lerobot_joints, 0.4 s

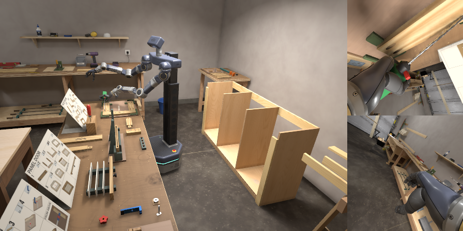R joints 61 67 -55 64 19 -58 42, 627 -603 233, 31 -22 -93, 64 -68 37, 76, tips 15 1 125, 21 92 125, 4 92 126, -13 93 122, -27 91 108. L joints -38 51 -39 38 -23 -41 -98, 609 -261 104, 96 -26 12, -5 28 96, 0, tips 18 -36 119, 20 -50 122, 5 -43 120, -12 -45 120, -28 -59 109. Torso joints 570. Base. Camera 1050 1987 924, -47 -77 -42, -86 51 3
{"right_j1.pos": 61.0, "right_j2.pos": 66.9, "right_j3.pos": -54.9, "right_j4.pos": 64.3, "right_j5.pos": 19.4, "right_j6.pos": -58.1, "right_j7.pos": 41.7, "right_grip.pos": 79, "right_thumb_x.pos": 15.0, "right_thumb_y.pos": 0.8, "right_thumb_z.pos": 124.7, "right_index_x.pos": 21.0, "right_index_y.pos": 92.1, "right_index_z.pos": 125.5, "right_middle_x.pos": 3.9, "right_middle_y.pos": 92.0, "right_middle_z.pos": 125.6, "right_ring_x.pos": -12.7, "right_ring_y.pos": 92.6, "right_ring_z.pos": 121.6, "right_little_x.pos": -26.9, "right_little_y.pos": 91.1, "right_little_z.pos": 108.5, "left_j1.pos": -38.4, "left_j2.pos": 51.4, "left_j3.pos": -39.2, "left_j4.pos": 38.2, "left_j5.pos": -23.5, "left_j6.pos": -40.8, "left_j7.pos": -98.4, "left_grip.pos": 0, "left_thumb_x.pos": 17.6, "left_thumb_y.pos": -36.4, "left_thumb_z.pos": 119.4, "left_index_x.pos": 19.8, "left_index_y.pos": -50.2, "left_index_z.pos": 122.4, "left_middle_x.pos": 5.0, "left_middle_y.pos": -42.7, "left_middle_z.pos": 119.6, "left_ring_x.pos": -11.7, "left_ring_y.pos": -44.8, "left_ring_z.pos": 119.8, "left_little_x.pos": -27.8, "left_little_y.pos": -58.8, "left_little_z.pos": 109.0, "t1.pos": 569.6, "forward.pos": 0.0, "left.pos": 0.0, "turn_left.pos": 0.0}

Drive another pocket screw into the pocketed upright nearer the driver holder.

{"right_j1.pos": 61.0, "right_j2.pos": 66.9, "right_j3.pos": -54.9, "right_j4.pos": 64.4, "right_j5.pos": 19.4, "right_j6.pos": -58.1, "right_j7.pos": 41.7, "right_grip.pos": 80, "right_thumb_x.pos": 15.1, "right_thumb_y.pos": 0.9, "right_thumb_z.pos": 124.7, "right_index_x.pos": 20.9, "right_index_y.pos": 92.0, "right_index_z.pos": 125.4, "right_middle_x.pos": 4.0, "right_middle_y.pos": 92.1, "right_middle_z.pos": 125.6, "right_ring_x.pos": -12.7, "right_ring_y.pos": 92.4, "right_ring_z.pos": 121.5, "right_little_x.pos": -27.8, "right_little_y.pos": 93.7, "right_little_z.pos": 107.7, "left_j1.pos": -35.8, "left_j2.pos": 49.4, "left_j3.pos": -39.4, "left_j4.pos": 41.3, "left_j5.pos": -22.8, "left_j6.pos": -40.6, "left_j7.pos": -100.3, "left_grip.pos": 0, "left_thumb_x.pos": 18.2, "left_thumb_y.pos": -60.3, "left_thumb_z.pos": 109.6, "left_index_x.pos": 19.6, "left_index_y.pos": -32.9, "left_index_z.pos": 114.3, "left_middle_x.pos": 5.1, "left_middle_y.pos": -43.1, "left_middle_z.pos": 119.4, "left_ring_x.pos": -11.2, "left_ring_y.pos": -44.1, "left_ring_z.pos": 119.8, "left_little_x.pos": -27.2, "left_little_y.pos": -57.5, "left_little_z.pos": 108.8, "t1.pos": 569.7, "forward.pos": 0.0, "left.pos": 0.0, "turn_left.pos": 0.0}
